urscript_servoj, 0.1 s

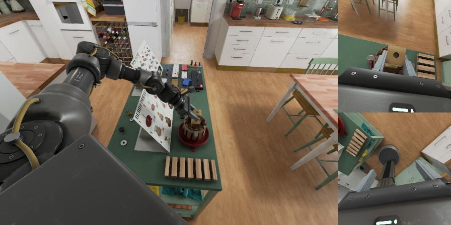R joints 135 38 -84 140 -81 49 -162, 315 -217 496, 1 0 -100, 0 -100 0, 110. L joints 87 53 -118 98 -14 5 -103, 595 254 184, 42 -60 -68, -83 -56 -2, 40. Torso joints 920. Base. Head 38 46. Camera 105 48 737, 54 43 -72, 62 -78 0
servoj([2.3638, 0.6571, -1.4690, 2.4354, -1.4137, 0.8466, -2.8262]) # right
rq_move(0) # right
servoj([1.5153, 0.9254, -2.0642, 1.7019, -0.2397, 0.0811, -1.8018]) # left
rq_move(162) # left
set_torso([0.920])
set_base([0.000, 0.000, 0.0000])
set_head([0.6699, 0.8106])

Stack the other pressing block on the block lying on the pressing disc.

servoj([2.3593, 0.6489, -1.4800, 2.4121, -1.4269, 0.8401, -2.8519]) # right
servoj([1.4979, 0.9006, -2.0731, 1.6700, -0.2532, 0.0899, -1.7962]) # left
rq_move(253) # left
set_torso([0.919])
set_base([0.000, 0.000, 0.0002])
